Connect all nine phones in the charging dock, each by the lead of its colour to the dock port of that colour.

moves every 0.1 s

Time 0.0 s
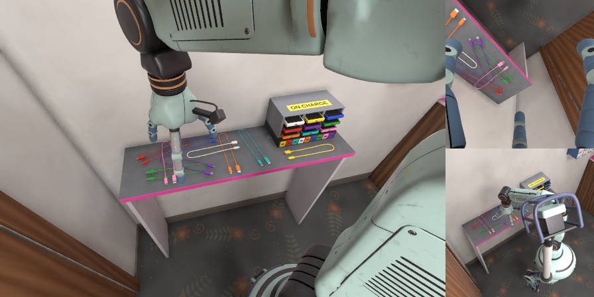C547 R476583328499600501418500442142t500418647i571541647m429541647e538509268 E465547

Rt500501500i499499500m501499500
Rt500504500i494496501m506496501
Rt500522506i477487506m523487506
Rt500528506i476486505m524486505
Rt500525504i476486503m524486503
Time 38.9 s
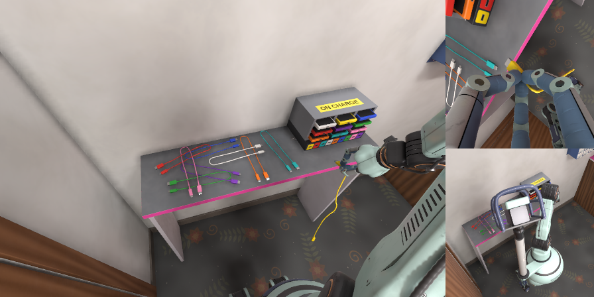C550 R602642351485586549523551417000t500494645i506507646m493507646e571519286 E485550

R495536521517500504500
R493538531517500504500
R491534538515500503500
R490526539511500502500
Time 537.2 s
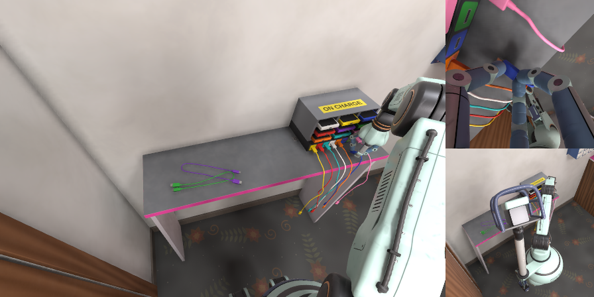C550 R638661381500600500535500406011t500471647i505502644m494502645e592560318 E485550

Ri488498493
Ri494499497m508498496
Ri496500498m505499497
Ri497500499m504499498
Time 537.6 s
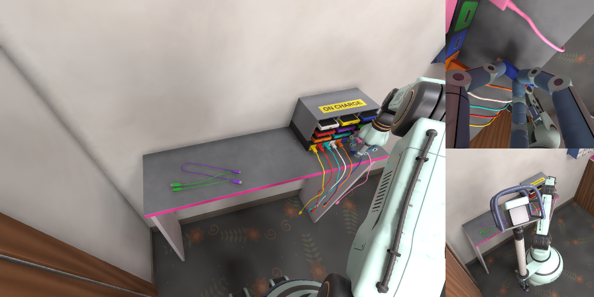C550 R638661381500600500535500406011t500471647i505502644m494502645e592560318 E485550

Ri494500498m507499496
Ri492499497m511498494
Ri489499495m514497492
Ri488499494m517497490
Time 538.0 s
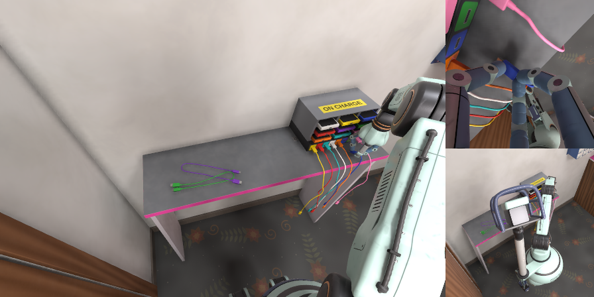C550 R638661381500600500535500406011t500471647i505502644m494502645e592560318 E485550

Ri492499496m510498495
Ri496499498m506499497
Ri497500498m505499497
Ri496499498m506499497
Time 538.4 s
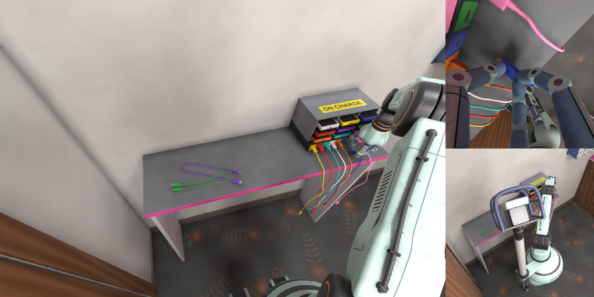C550 R638661381500600500535500406011t500471647i505502644m493502645e592560318 E485550

Ri493499496m510498494
Ri491499495m513497492
Ri489498494m516496490
Ri490499495m514497492
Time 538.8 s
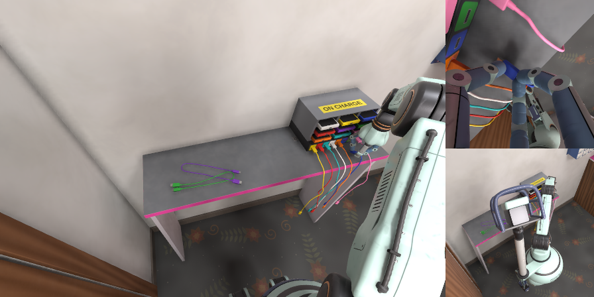C550 R638661381500600500535500406011t500471647i505502644m494502644e592560318 E485550

Ri495499498m507498496
Ri496500499m505499498
Ri497500499m504499498
Ri494499498m508498496
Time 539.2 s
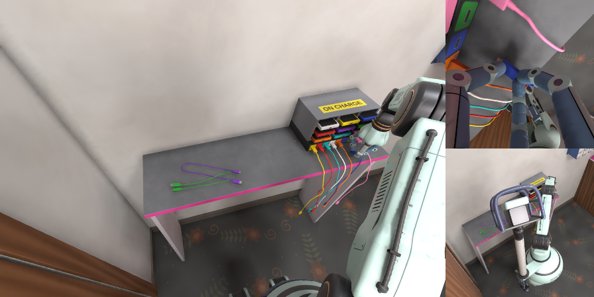C550 R638661381500600500535500406011t500471647i505502644m493502645e592560318 E485550

Ri492499496m512497493
Ri490499494m516496490
Ri488498493m517497490
Ri492499496m510498494
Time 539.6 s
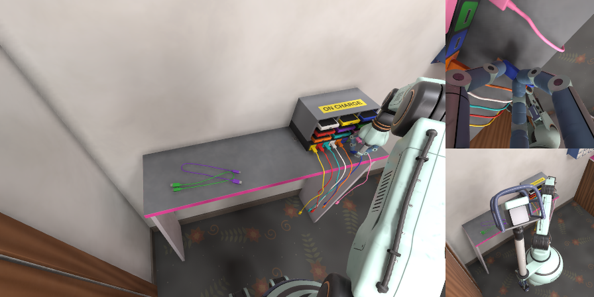C550 R638661381500600500535500406011t500471647i505501644m494502645e592560318 E485550

Ri496500498m506499497
Ri497500499m505499498
Ri496500498m506499497
Ri493499497m509498495
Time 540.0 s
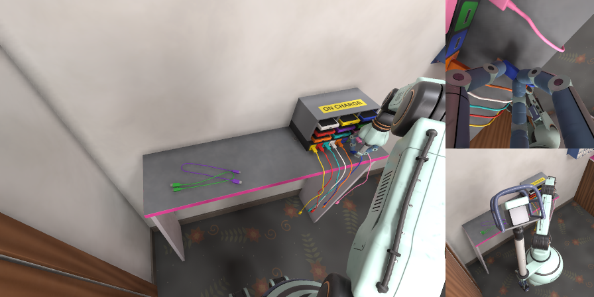C550 R638661381500600500535500406011t500471647i505502644m494502645e592560318 E485550

Ri490499495m513497492
Ri488498494m516496490
Ri487498493
Ri494499497m508498496
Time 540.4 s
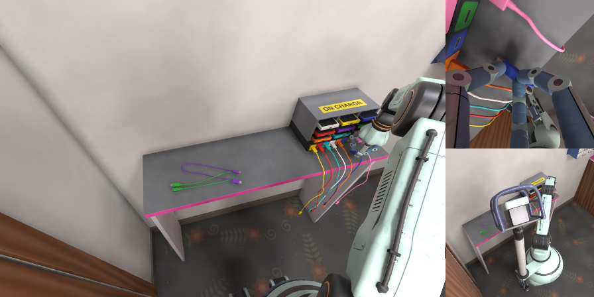C550 R638661381500600500535500406011t500471647i505502644m494502645e592560318 E485550

Ri496500498m505499497
R500502499504501502500i497500499m504499498
R501505497510502503500i495500498m507499496
R502506495514501504500i492499496m511498494
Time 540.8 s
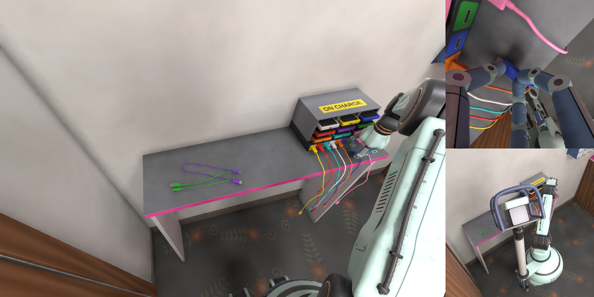C550 R638663380497599510534510406011t500471647i505502644m494502645e593558317 E485550

R502506494515500505500i490499495m514497491
R502504495514500505500i488498494m517496489
R501504495513501505500i490498495m512497493
R501503496511501504500i495499498m507498497
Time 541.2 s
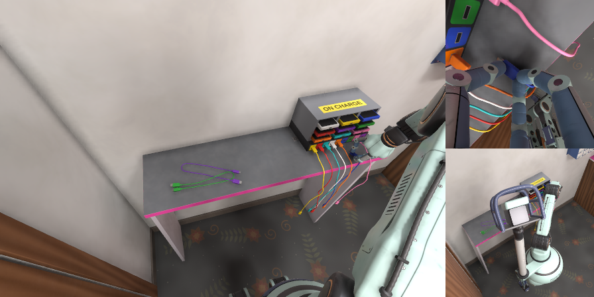C550 R638664379490595530532531411011t500471647i505502644m494502645e596553311 E485550

R501502498508500503500i496500498m505499497
R501501499505500502500m505499497
Ri494499497m509498495
Ri492499496m512497493
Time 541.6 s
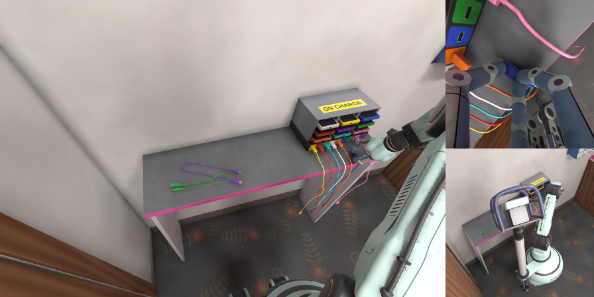C550 R638665379487593535531538413011t500471647i505502644m494502645e598552310 E485550

Ri489498495m516496491
Rt500497501i495501498m511499494
Rt500492500i505504500m496504499
Rt500488500i507504501m493504501
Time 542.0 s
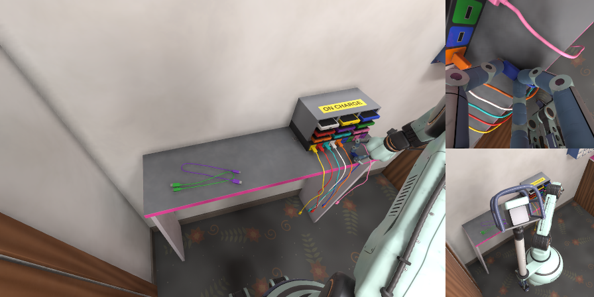C550 R638665379487593535531537413018t500466648i507504644m492504645e598552310 E485550

Rt500488499i511506502m489505501
Rt500499500i514507503m487506502
Rt500505500i505502501m487506502
Ri500499500m490505502
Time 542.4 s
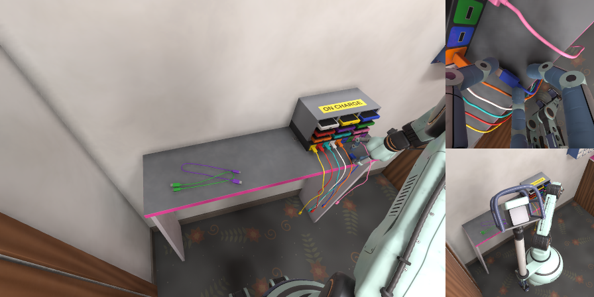C550 R638664379488593535531538413036t500463648i517508646m480509646e598552310 E485550

Rt500504500i494497500m496503502
Ri495498500m503500503
Ri498499500m505500502
hold
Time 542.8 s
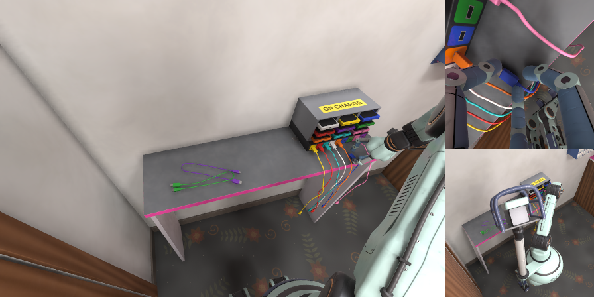C550 R638664379487593535531537413029t500466647i512506646m482508647e598552310 E485550

hold
hold
hold
hold
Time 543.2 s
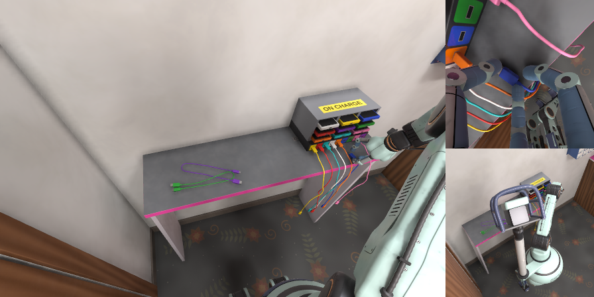C550 R638664379487593535531537413028t500466647i513506646m483507647e598552310 E485550

hold
hold
R500500500
R500499500
hold
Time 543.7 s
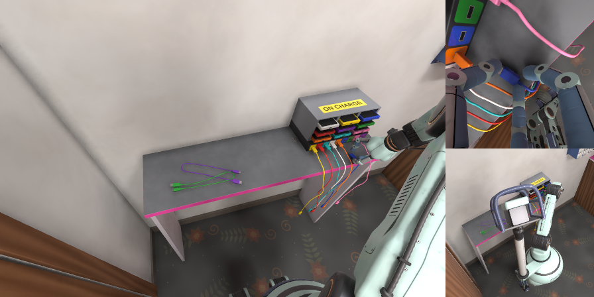C550 R638664378487593535531537413028t500466647i513506646m484508648e598552310 E485550

Rm502501501
Rm502500501
Rm503500501
Ri493497500m498503500
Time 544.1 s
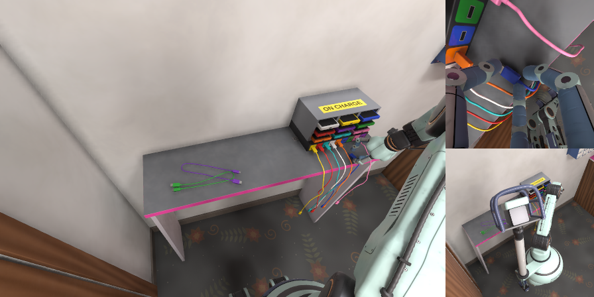C550 R638664378487593535531537413027t500466647i513506646m485508649e598552310 E485550

Ri491496499m514494495
Rm517492493
hold
Ri494498497m511495495
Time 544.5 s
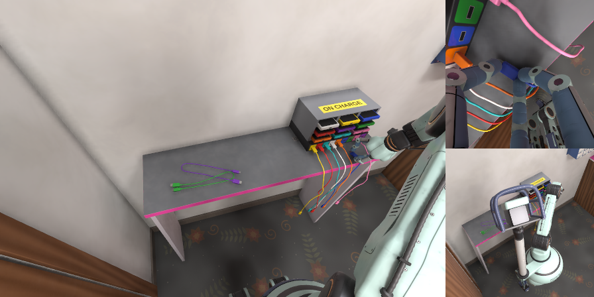C550 R638664378487593535531537413017t500466647i508502646m494503646e598552310 E485550

Ri490499495m511495494
Ri487500493m512495494
Ri484501491m513495493
Ri481502490m513494493
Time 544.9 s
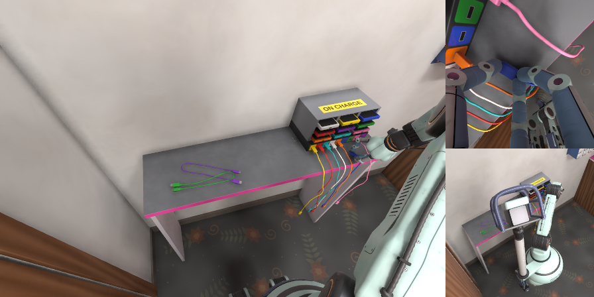C550 R638664378487593535531537413014t500466647i507501645m496502645e598552310 E485550

Ri479503489
Ri490502496m513494493
Ri495501498m513494492
Rt500501500i496501499
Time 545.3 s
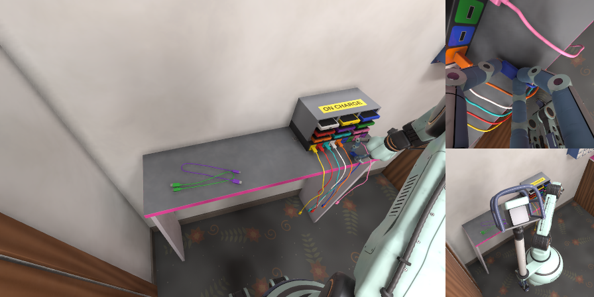C550 R638664378487593535531537413014t500466647i507501645m496501646e598552310 E485550

Rt500502499i496501499
Ri496502499
hold
Ri493503498
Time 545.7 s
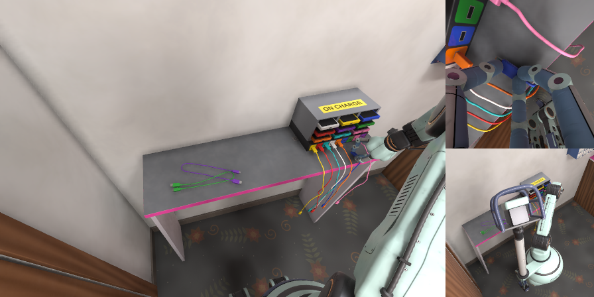C550 R638664378487593535531537413013t500468647i509500646m498500645e598552310 E485550

Ri488504496
Ri484506494
Ri491503497
Ri494501498
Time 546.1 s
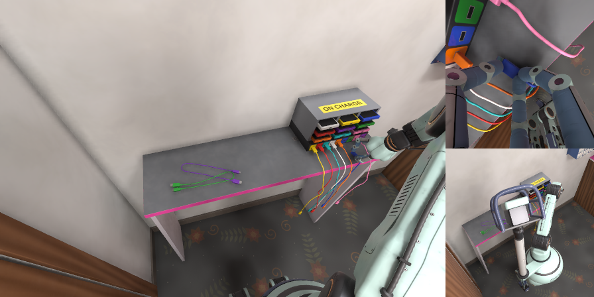C550 R638664378487593535531537413013t500468647i508502646m498500645e598552310 E485550

Ri495500498
Ri495500498
hold
hold
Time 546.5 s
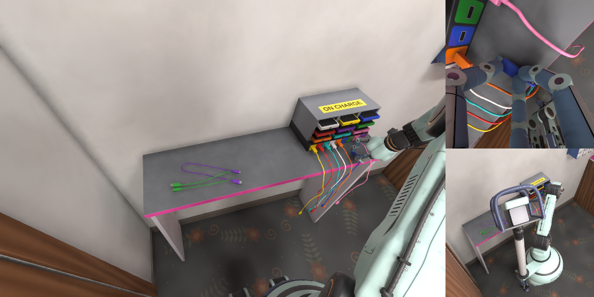C550 R638664378487593535531537413013t500468647i509501646m498500644e598552310 E485550

hold
Rt500501500
Rt500502499
Rt500503499
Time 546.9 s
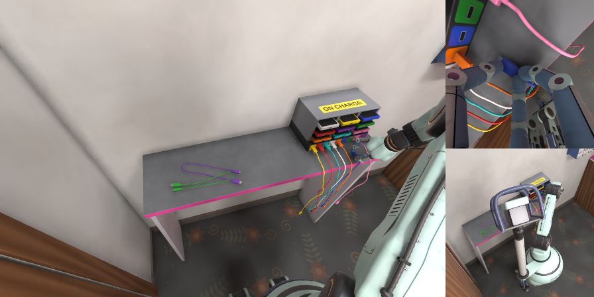C550 R638664378487593535531537413012t500468646i509501646m498499644e598552310 E485550

Rt500519499
Rt500516501
Rt500515502
Rt500521497
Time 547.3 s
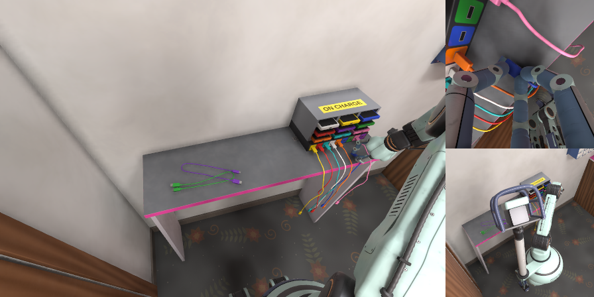C550 R638664378487593535531537413009t500476650i509505647m499503645e598552310 E485550

Rt500525492
Rt500525486
Rt500515490
Rt500506493i489490494
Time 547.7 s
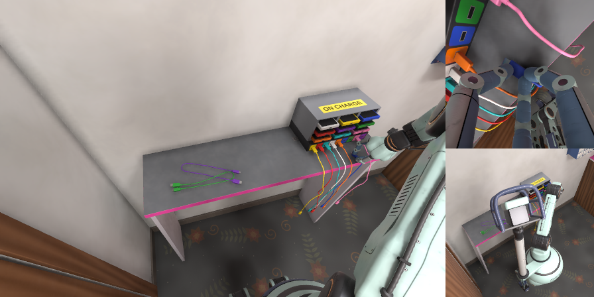C550 R638664378487593535531538413011t500481649i511509648m500508646e598552310 E485550

hold
Rt500502497
Rt500507496i489494494m510491492
Rt500512495m511493492
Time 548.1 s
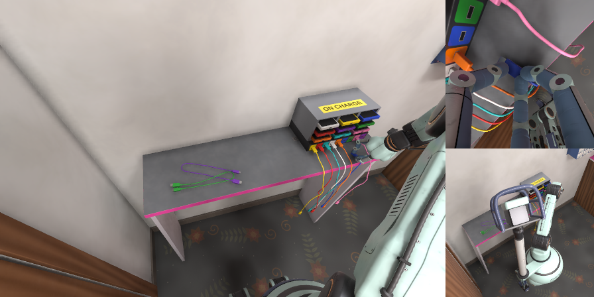C550 R638664378487593535531537413010t500475648i510504647m499503645e598552310 E485550

Rt500517493i488496495
R501500501498500499500t500522491
R501501501495500498500t500525489
R501501501492500497500
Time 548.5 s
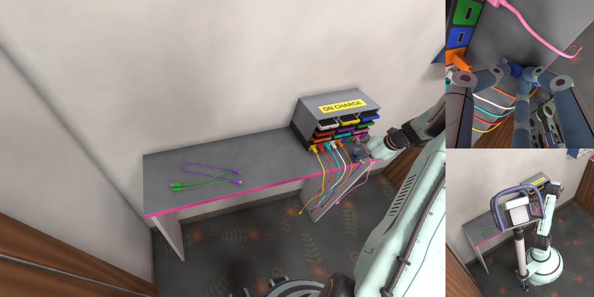C550 R639664379489594532532534411010t500478647i509507648m499506646e597553310 E485550

R500502501491500497500t500503499
R500502501492500497500t500505498
Rt500507497
Rt500512495
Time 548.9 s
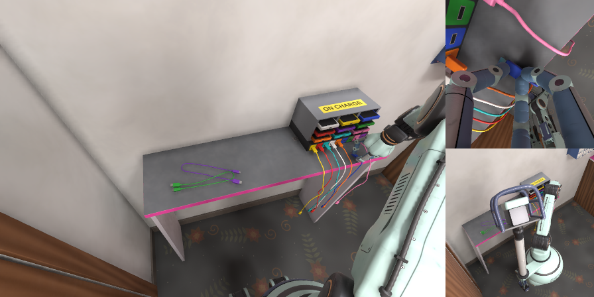C550 R639664379493597523533524409010t500477648i509505648m498505646e596554313 E485550

Rt500515493m513492491
Rt500519492
hold
R501502499
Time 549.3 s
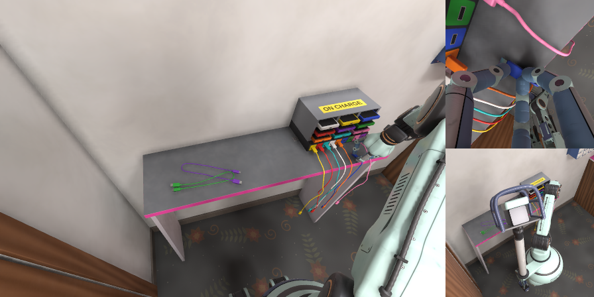C550 R639664379493597523533524409010t500478648i509507648m498506646e596554313 E485550

R501502496
R502502493
R502502491
R502502491
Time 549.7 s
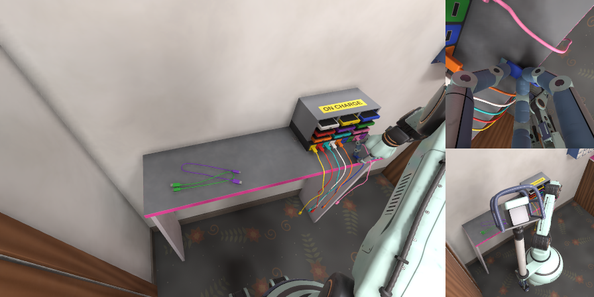C550 R640664377493597523533524409010t500478648i509507648m498506646e596553311 E485550

R502502492500500501500
R501503494
R501503497501500501500
hold
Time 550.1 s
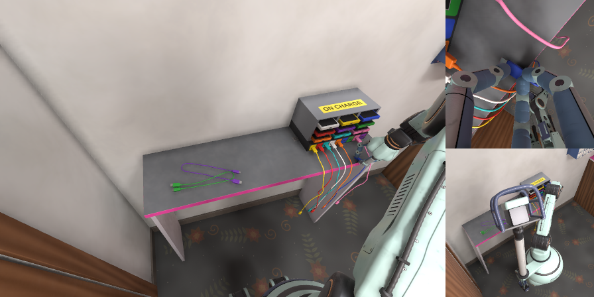C550 R640664375492597524533526409010t500478648i509507648m498506646e597552310 E485550

hold
R500502499
hold
hold
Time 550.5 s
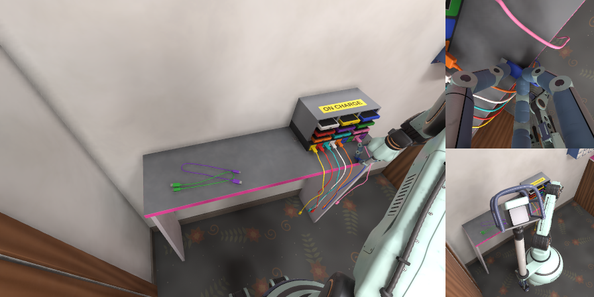C550 R640664375491596525532526409010t500478648i509507648m498506646e597552310 E485550

hold
hold
hold
hold
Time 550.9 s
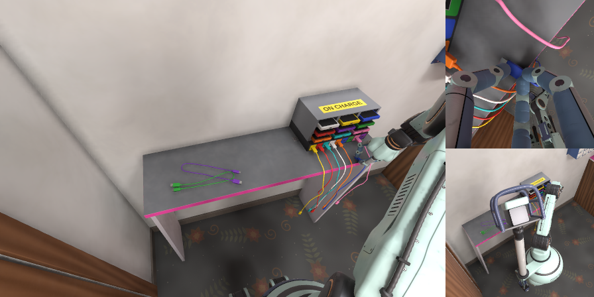C550 R640664375491597525532526409010t500478648i509507648m498506646e597552310 E485550

hold
hold
hold
hold
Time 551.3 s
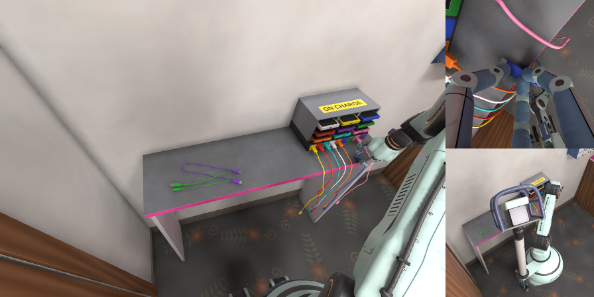C550 R640664375491597525532526409010t500478648i509507648m498506646e597552310 E485550

hold
hold
hold
Rt500506498i510506500m490506500
